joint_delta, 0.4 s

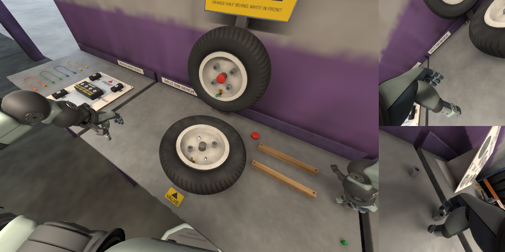R joints 131 54 1 101 58 16 39, 355 -570 19, 0 -2 -100, -6 -100 2, 26, tips 12 12 105, 13 66 106, 5 36 62, -9 33 55. L joints 169 80 29 125 69 5 -54, 432 361 198, -1 1 -100, -100 6 1, 70, tips 13 2 105, 18 -81 105, 3 -81 105, -10 -81 102. Torso joints 766. Base. Camera 130 13 636, 64 11 -76, 16 -99 0

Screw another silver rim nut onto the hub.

R504504494493495498489493t501506500i500494500m500500500r500500500 L500500500500500500500499t500500500i500501501m500501500 B500500500
